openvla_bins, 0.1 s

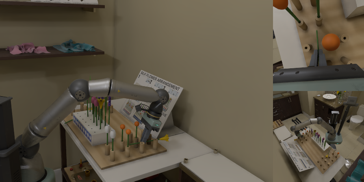R 33 233 1278, -35 92 17, -36 -30 88, 3. Camera 670, 4 -95 -31

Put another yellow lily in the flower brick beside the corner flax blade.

129 119 125 128 128 128 1
